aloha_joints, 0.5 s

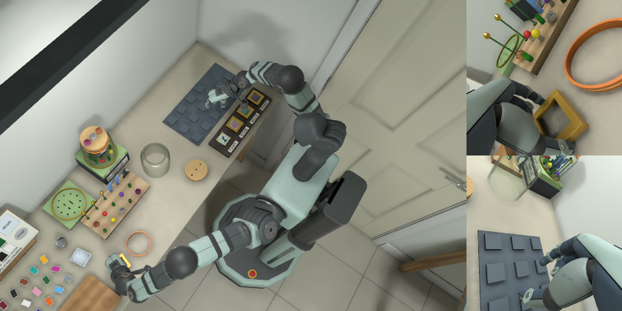R joints 148 -11 -19 119 -44 -1 -33, 481 -146 149, 0 0 -100, 76 64 -1, 25, tips 13 13 105, 12 65 105, 5 37 62, -8 34 56. L joints 136 53 -39 84 -39 -18 -62, 413 554 16, 1 1 -100, -96 28 0, 38, tips 13 -4 105, 13 -71 105, 5 -38 53, -8 -36 47. Torso joints 701. Base. Camera 131 584 1526, 11 -39 -91, -82 -55 14
[2.368, 0.923, -0.689, 1.459, -0.679, -0.315, -1.076, 0.47, 0.013, -0.004, 0.105, 0.013, -0.071, 0.105, 0.005, -0.038, 0.053, -0.008, -0.036, 0.047, 2.582, -0.191, -0.330, 2.074, -0.776, -0.010, -0.575, 0.31, 0.013, 0.013, 0.105, 0.012, 0.065, 0.105, 0.005, 0.037, 0.062, -0.008, 0.034, 0.056, 0.701, 0.000, 0.000, 0.000]

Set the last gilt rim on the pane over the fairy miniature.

[2.397, 0.906, -0.713, 1.469, -0.683, -0.325, -1.066, 0.28, 0.014, -0.016, 0.105, 0.013, -0.060, 0.105, 0.005, -0.037, 0.053, -0.008, -0.035, 0.047, 2.579, -0.185, -0.335, 2.073, -0.778, -0.012, -0.582, 0.31, 0.013, 0.013, 0.105, 0.013, 0.066, 0.106, 0.004, 0.037, 0.063, -0.008, 0.034, 0.056, 0.701, 0.000, 0.000, 0.000]
